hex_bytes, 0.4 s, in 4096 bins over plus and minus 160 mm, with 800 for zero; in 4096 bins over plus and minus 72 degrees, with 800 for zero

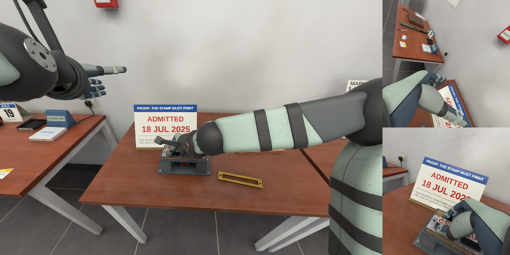R -82 365 329, -55 84 4, 8 0 100, 5, tips 13 27 104, 13 51 105, 6 38 53, -9 36 47. L -200 95 321, 38 21 90, 87 -43 -26, 81, tips 13 10 103, 18 -89 104, 3 -89 105, -11 -90 102. Base. Camera 475, 0 61 79, 100 0 0

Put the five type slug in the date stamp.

800800800800800800E7D7F67CC80E7F983480C800800800800800800800800800800800800000800800800800800800800800800800800800800800800
